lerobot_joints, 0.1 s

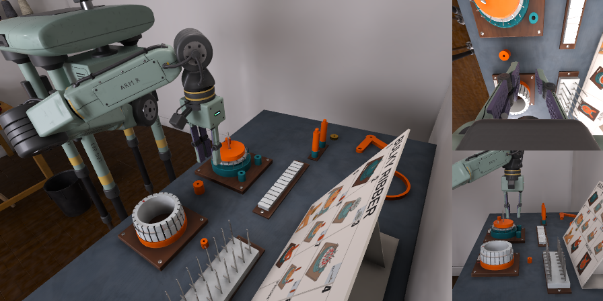R joints 71 107 -64 114 117 -106 -37, 604 -68 158, -1 0 -100, 100 -3 -1, 28. Torso joints 578. Base. Camera 983 -438 516, -55 62 -55, 79 60 -11
{"j1.pos": 71.5, "j2.pos": 106.9, "j3.pos": -64.2, "j4.pos": 114.5, "j5.pos": 117.4, "j6.pos": -105.5, "j7.pos": -37.5, "grip.pos": 24, "t1.pos": 577.7, "forward.pos": 0.0, "left.pos": 0.0, "turn_left.pos": 0.0}

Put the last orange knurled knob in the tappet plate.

{"j1.pos": 73.9, "j2.pos": 105.5, "j3.pos": -67.7, "j4.pos": 112.2, "j5.pos": 113.4, "j6.pos": -104.2, "j7.pos": -69.5, "grip.pos": 24, "t1.pos": 578.2, "forward.pos": -0.1, "left.pos": -0.1, "turn_left.pos": 0.0}
